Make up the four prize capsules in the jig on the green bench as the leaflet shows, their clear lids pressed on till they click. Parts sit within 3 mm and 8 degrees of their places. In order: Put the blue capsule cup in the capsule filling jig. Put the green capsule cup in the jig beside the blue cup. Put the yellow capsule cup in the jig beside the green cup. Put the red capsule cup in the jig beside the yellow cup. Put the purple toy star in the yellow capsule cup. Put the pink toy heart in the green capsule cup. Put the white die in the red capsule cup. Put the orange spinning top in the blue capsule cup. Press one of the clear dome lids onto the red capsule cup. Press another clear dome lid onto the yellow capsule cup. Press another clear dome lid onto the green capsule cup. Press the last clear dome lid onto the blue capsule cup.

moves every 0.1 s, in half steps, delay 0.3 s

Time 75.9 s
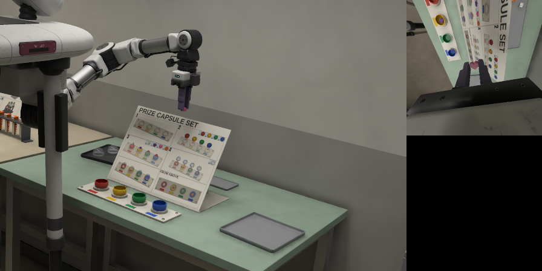C515 R489605723500600500552500585020e417575772

hold
hold
hold
hold
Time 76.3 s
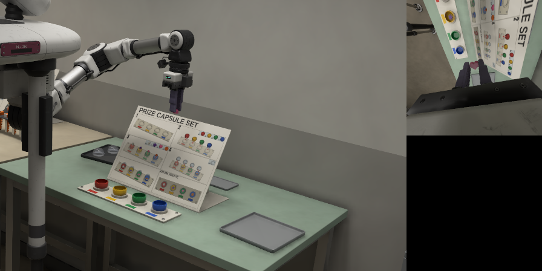C515 R484605714500600500553500585020e412575761

hold
hold
hold
hold
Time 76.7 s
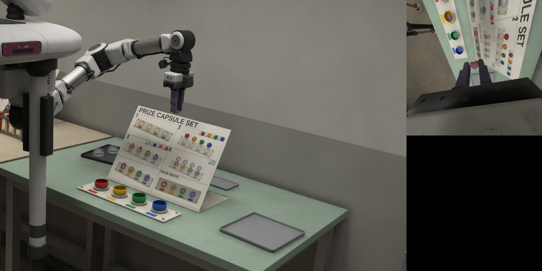C515 R485606714500600500553500585020e412575762

R492516495500508500500
R485538491500516500500
R478558488500530500500
R472572482500544500500
R466588479500562500500
